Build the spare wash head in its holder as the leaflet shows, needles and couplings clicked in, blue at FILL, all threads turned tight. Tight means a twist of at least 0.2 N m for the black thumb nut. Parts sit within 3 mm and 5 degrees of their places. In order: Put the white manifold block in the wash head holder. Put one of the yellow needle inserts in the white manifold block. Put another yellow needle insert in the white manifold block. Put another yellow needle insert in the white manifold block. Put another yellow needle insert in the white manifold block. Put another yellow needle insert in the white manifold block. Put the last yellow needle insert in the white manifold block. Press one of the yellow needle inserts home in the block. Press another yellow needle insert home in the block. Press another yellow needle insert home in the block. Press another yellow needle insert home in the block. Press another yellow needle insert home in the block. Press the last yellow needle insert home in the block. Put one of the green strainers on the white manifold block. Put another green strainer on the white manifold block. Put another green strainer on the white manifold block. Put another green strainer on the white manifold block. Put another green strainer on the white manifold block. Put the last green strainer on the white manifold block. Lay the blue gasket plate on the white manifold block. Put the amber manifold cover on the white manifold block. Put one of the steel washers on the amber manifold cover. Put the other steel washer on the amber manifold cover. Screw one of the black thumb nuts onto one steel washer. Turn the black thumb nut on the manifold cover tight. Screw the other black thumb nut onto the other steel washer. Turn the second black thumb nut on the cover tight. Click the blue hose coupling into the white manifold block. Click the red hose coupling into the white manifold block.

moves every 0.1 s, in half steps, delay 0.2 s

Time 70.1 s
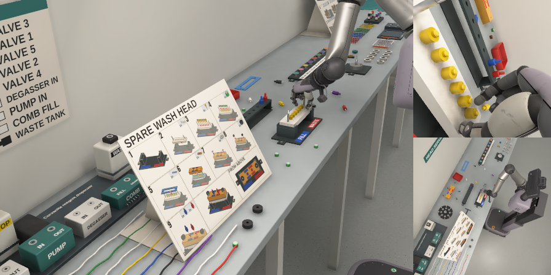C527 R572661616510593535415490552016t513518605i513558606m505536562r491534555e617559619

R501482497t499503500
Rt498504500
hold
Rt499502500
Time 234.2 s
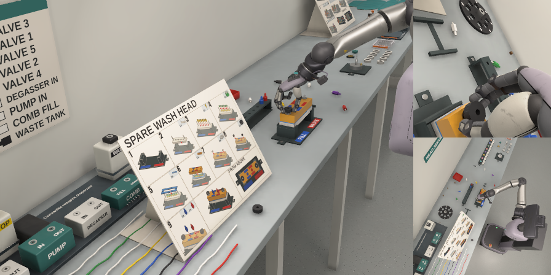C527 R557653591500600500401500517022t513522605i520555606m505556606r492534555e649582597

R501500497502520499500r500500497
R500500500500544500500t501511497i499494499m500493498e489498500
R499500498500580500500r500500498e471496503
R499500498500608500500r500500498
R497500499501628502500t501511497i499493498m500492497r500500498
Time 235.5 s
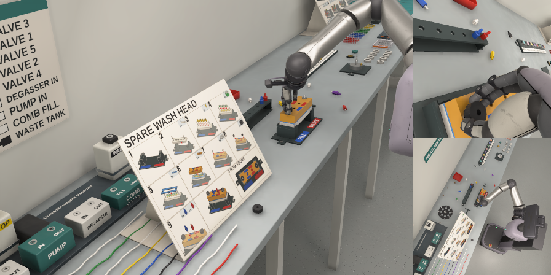C527 R556653592500600500523500597018t512523604i520553605m506555605r492535548e613575589

R500500496500640500500
R500500496500640500500
R500500496500642500500
R500500496500642500500
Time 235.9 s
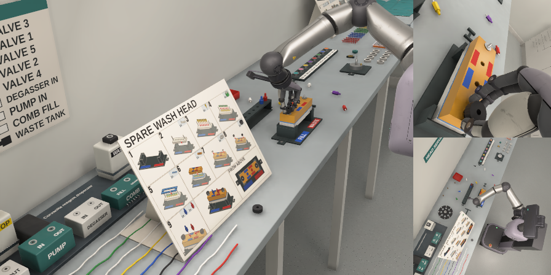C527 R556653592500600500585500552018t512524604i520553605m506555606r492536547e603580586

R501500497500642500500
R499500498500640500500
R499500498500640500500e534532532
R499500498501640502500
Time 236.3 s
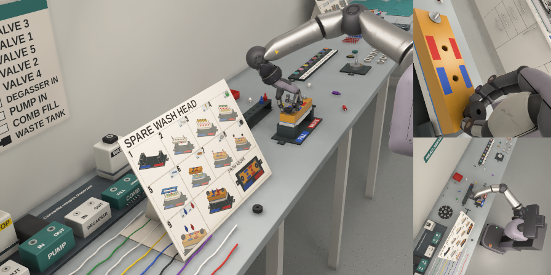C527 R557653592500600500597500476018t513524604i521553605m506555606r492536547e602586588

R499500498499642503500
R499500498499642503500
R499498498499644503500
R497500499500644500500e615498534
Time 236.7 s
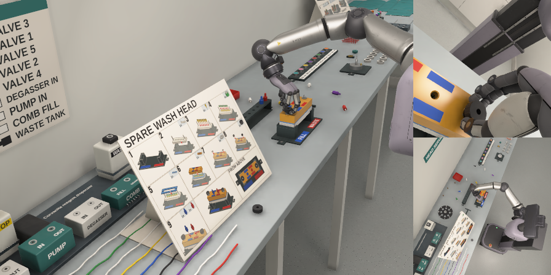C527 R557653592500600500552500415018t513524604i521553605m506555606r492536547e612588594

R497500499500644500500e626506530
R499500498498642501500t502513496i498494498m499491496
R499498498499638503500t502515496
R499498498499622503500t502515495i498493498m499490496
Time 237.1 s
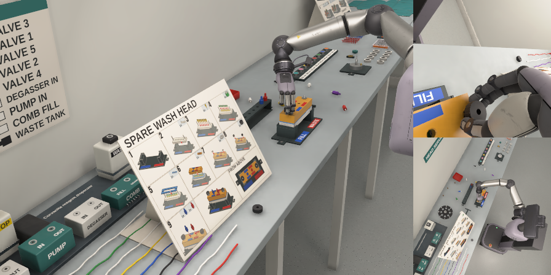C527 R557653591501600501475501403018t513524604i521553605m506555606r492536547e630588599

R497498499499598503500t502512496i499494498m500492497
R497498499499564503500t501505499i500498499m500497499
R497498499499534503500t500499500i500501500m500501500
Rt500498500i500502500m500502500
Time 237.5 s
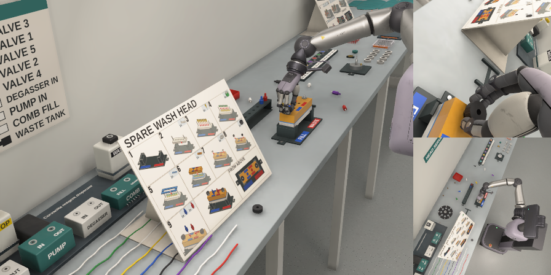C527 R557653591501600500421501438018t513524604i520553605m506555605r492536547e644586598

Rt500497500i500503500m500503500
Rt500496500i500504500m500504500
Rt500495500i500506500m500505500r500499503
Rr500499504
